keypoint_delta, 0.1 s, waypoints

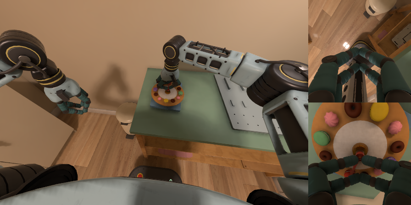R 72 397 407, -1 100 10, -98 0 -19, 4, tips 19 -9 108, 19 11 108, -19 5 107, -19 -5 107. L -284 332 228, 1 100 0, 83 -1 56, 0, tips 18 5 130, 19 -8 131, -19 -7 130, -19 6 130. Base. Camera 454, 0 80 61, 100 0 0

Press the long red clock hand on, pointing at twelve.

R500496499496500501504500503t500509494i500484488m500487489r500513489 L501500501503500501495500496t500498499i500504498m500503499r500497498 B500500499
